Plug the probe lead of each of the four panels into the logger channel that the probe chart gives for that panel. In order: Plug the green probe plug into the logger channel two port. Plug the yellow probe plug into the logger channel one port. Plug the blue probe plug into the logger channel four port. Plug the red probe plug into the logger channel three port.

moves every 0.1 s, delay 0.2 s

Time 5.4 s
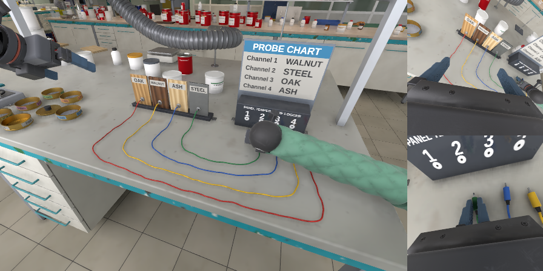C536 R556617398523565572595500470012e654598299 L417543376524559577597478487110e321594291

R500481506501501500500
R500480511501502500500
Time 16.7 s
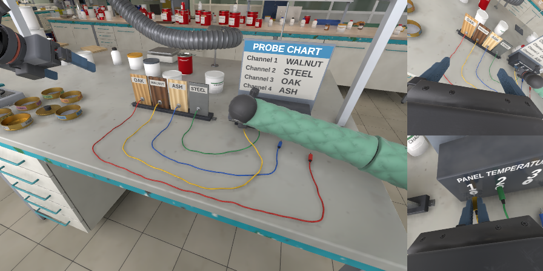C536 R545608421525565572594500467011e639587317 L417543376524559577597479487110e322594290

hold
R503499504
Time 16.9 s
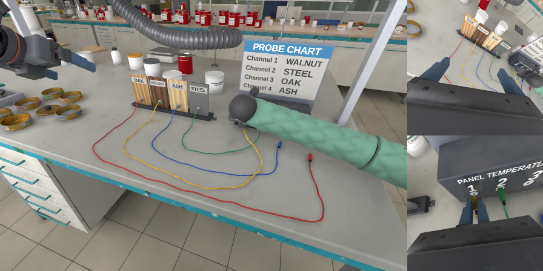C536 R545608421525565572595500467011e639587317 L417543376524559577597478487110e322594291

R504499507
R504499508
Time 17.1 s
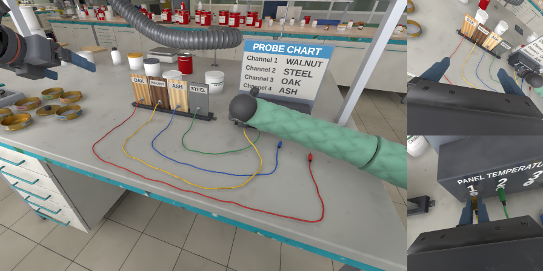C536 R545608421525565572595500467011e638587317 L417543376524559577597478487110e322594291

R504499508
R504499508
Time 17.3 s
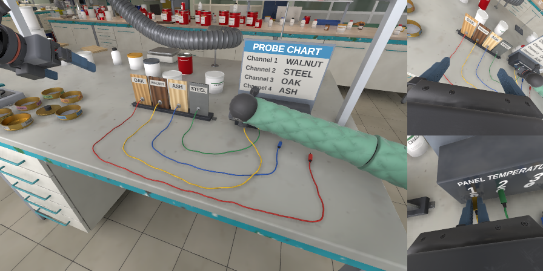C536 R545608423525566571595500467011e638587318 L417543376524559577597478487110e322594291

R503499504
R501499501
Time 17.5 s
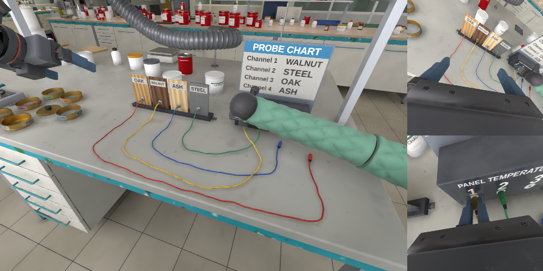C536 R546608424525566571594500467011e638587318 L417543377524559577597478487110e322594291

R500499498
R500499497
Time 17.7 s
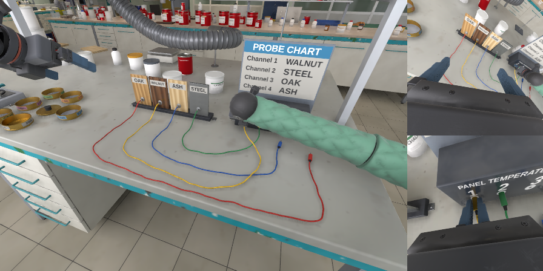C536 R546608424525566571595500467011e638587318 L417543377524559577597478487110e322594291

hold
hold
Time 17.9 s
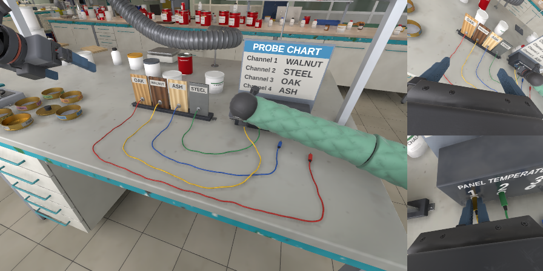C536 R546608424525565571594500467011e638587318 L417543377524559577597479487110e322594291

R500499497500500501515
hold
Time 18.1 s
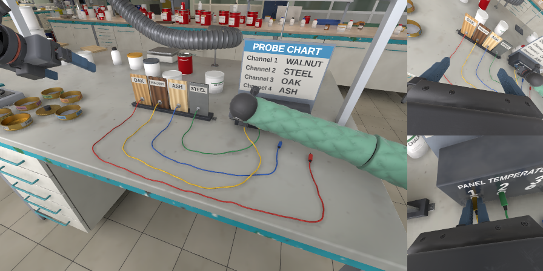C536 R545608423525565572595500467011e638587317 L417543376524559577597479487110e322594290

hold
hold
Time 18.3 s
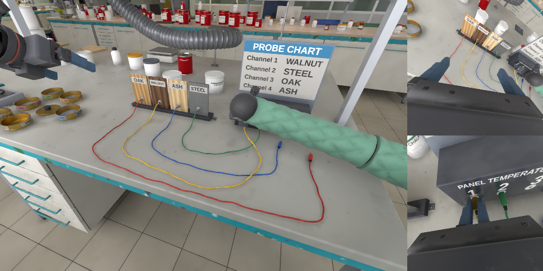C536 R546608423525565572595500467016e638587317 L417543376524559577597478487110e322594290

R501495496
R501489491500501500500
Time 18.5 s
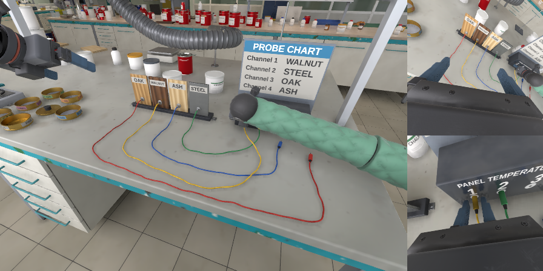C536 R545608423525565572595500467026e638587317 L417543376524559577597478487110e322594290

R504485484500503500500
R509485478500504500503
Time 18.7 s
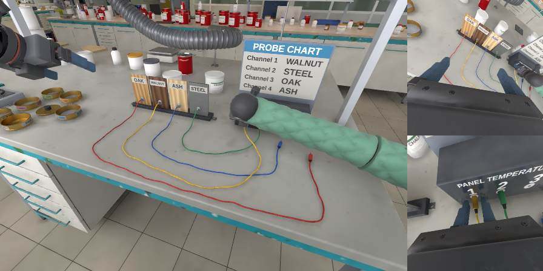C536 R545606421525565572594500467026e639586317 L417543376524559577597478487110e322594290

R516489473500504500504e514495491
R525493468500504500500e521498484
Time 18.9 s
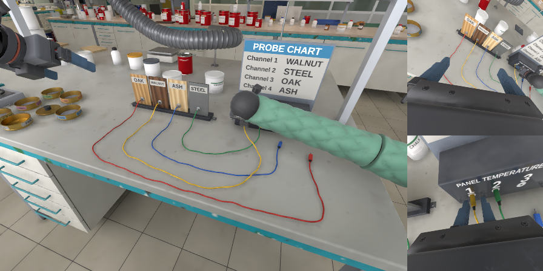C536 R546604418526565571594500465026e640586316 L417543376524559577597478487110e322594290

R532498465500505500500e526497479
R536501464499505500500e530484477
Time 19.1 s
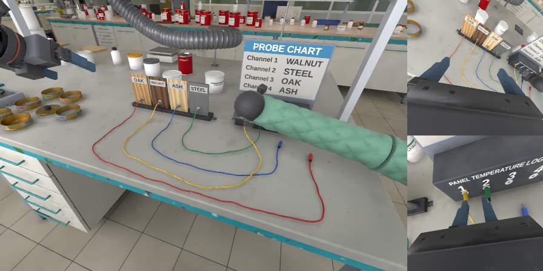C536 R550602412528565571593500462030e643584314 L417543376524559577597478487110e322594290

R534503467499505500503e528485477
R531503470500504500500e523495477
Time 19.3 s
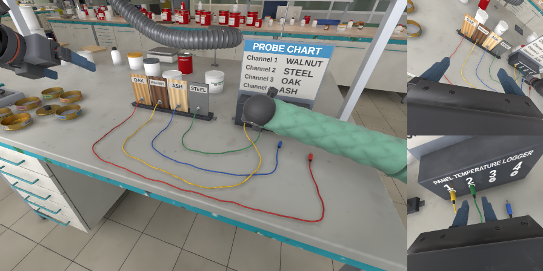C536 R559602403531565569591501458030e653581306 L417542376524559577597479487110e321593291

R525503475499503500500e517500481
R519501482499503500500
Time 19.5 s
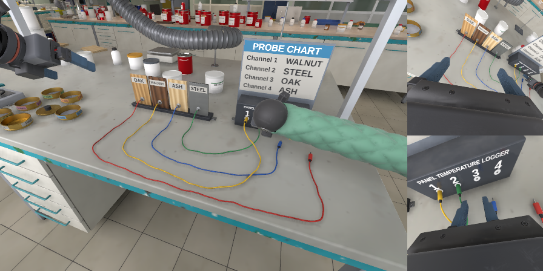C536 R564603398533565568590501456033e656580304 L417542376524559577597479487110e321594291

R513501488
R507501493500501500500
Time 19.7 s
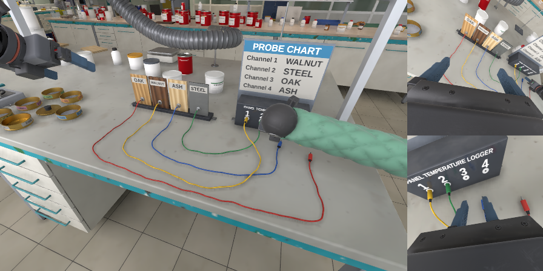C536 R569603393535565567589500454033e661580299 L417542376524559577597478487110e321594291

hold
hold
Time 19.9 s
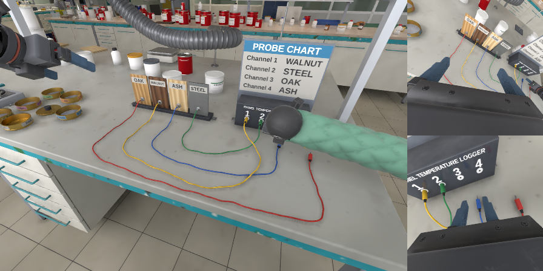C536 R572604391535565567588500453033e663580296 L417543377524559577597478487110e321594291

hold
hold
R502502500
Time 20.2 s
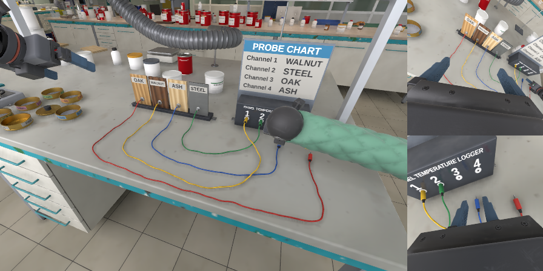C536 R572604391536566567588500453033e663580296 L417543377524559577597478487110e321594291

R503508503500500500497
R504515506
R504519508
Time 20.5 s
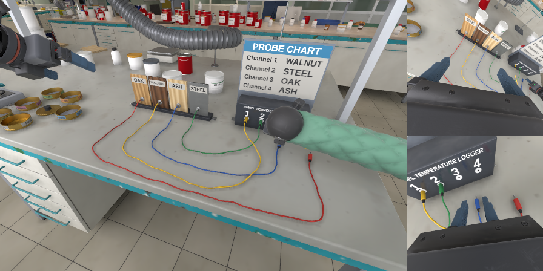C536 R572605391536566567588500453033e663580295 L417543376524559577597478487110e321594291

R504518505
R502515502500500500494
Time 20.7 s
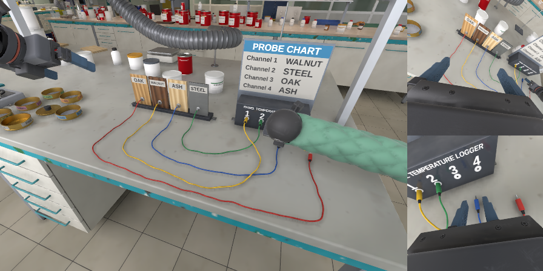C536 R573609394536566566588500453030e663583295 L417543377524559577597478487110e321594291

R501512500
R501508499
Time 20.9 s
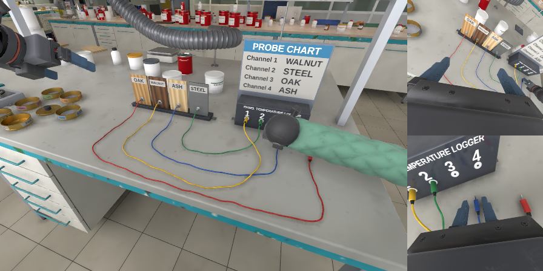C536 R573613394536566566588500453030e663584295 L417543377524559577597479487110e321594291

R501504499
hold
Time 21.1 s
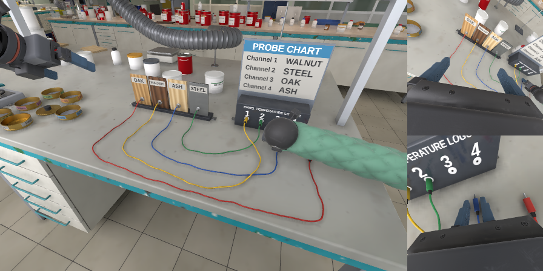C536 R573616395536566566588500453024e662586294 L417543376524559577597479487110e321594291

hold
R500499498500500500476
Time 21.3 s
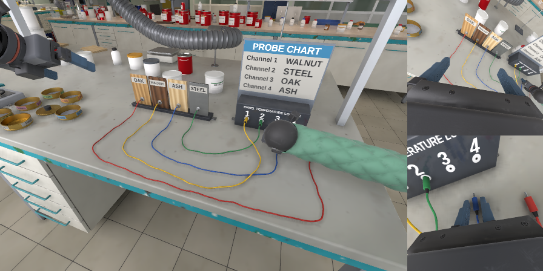C536 R574617395536566566588500453024e662586294 L417543376524559577597478487110e321594291

hold
hold
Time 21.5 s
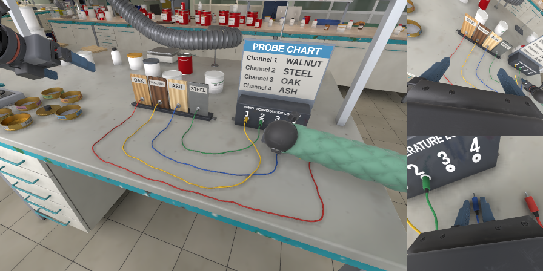C536 R574617395536566566588500453024e662586294 L417543376524559577597478487110e321594291

hold
hold
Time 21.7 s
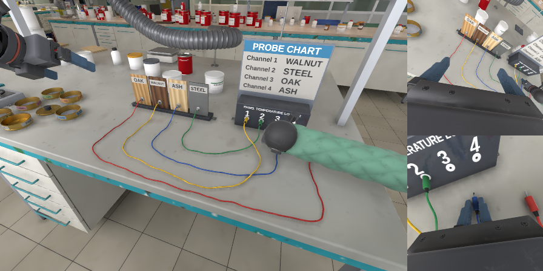C536 R574617395536566566588500453012e662586294 L417543376524559577597478487110e321594291

hold
R502490499501498500500
R504482499501496500500e504489498
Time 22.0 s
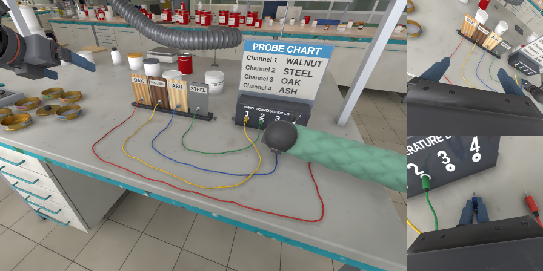C536 R574617395536566566588500453012e662586294 L417543376524559577597478487110e321594291

R508478500501495500500
R513479501501494500500
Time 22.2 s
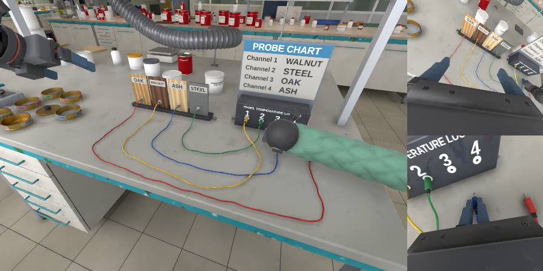C536 R574615395535565567589500454012e663586294 L417543376524559577597478487110e321594290

R517484503501494500500
R519489506501494500500
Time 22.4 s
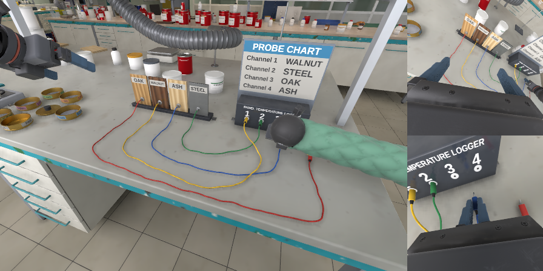C536 R576610395532565569591500458012e665583292 L417543376524559577597478487110e321594291

R518495509501496500500
R515499511501498500500
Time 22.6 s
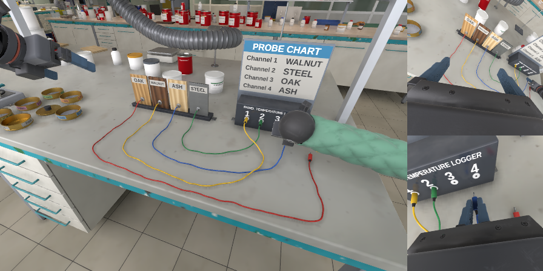C536 R580608396529564571592500462012e668581289 L417543376524559577597478487110e321594291

R510500511
R506499509500499500500
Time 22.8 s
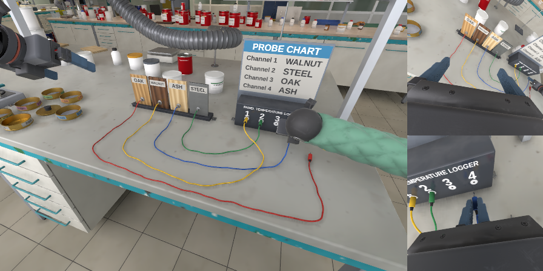C536 R584607399527564572593500465012e670580286 L417543377524559577597479487110e321594291

R503499505
R502499502
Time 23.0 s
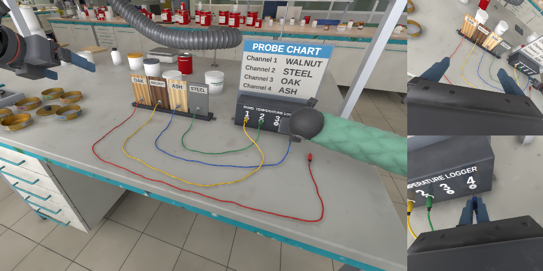C536 R585608401527564572594500465012e670580285 L417543377524559577597478487110e321594291

hold
hold
